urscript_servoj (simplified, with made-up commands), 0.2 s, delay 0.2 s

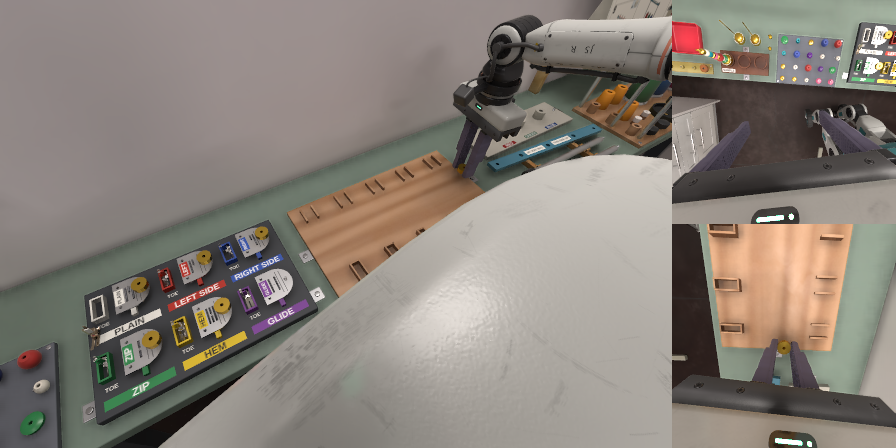R joints 63 93 -80 85 -87 73 -80, 334 -615 28, 0 0 -100, 95 -32 0, 23. L joints -1 120 14 105 122 -94 20, 357 421 304, 0 0 -100, 0 -100 0, 128. Torso joints 359. Base. Head -42 52. Camera 126 -51 510, 46 -41 -79, -67 -74 0
right: servoj([1.0940, 1.6238, -1.3981, 1.4802, -1.5196, 1.2752, -1.3953])
right: rq_move(208)
left: servoj([-0.0089, 2.0899, 0.2504, 1.8332, 2.1342, -1.6404, 0.3542])
left: rq_move(0)
set_torso([0.359])
set_base([0.000, 0.000, 0.0000])
set_head([-0.7350, 0.9093])

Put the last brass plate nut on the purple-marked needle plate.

right: servoj([1.1271, 1.6551, -1.3002, 1.7523, -1.5676, 1.3968, -1.6219])
right: rq_move(217)
set_base([0.000, 0.000, 0.0002])
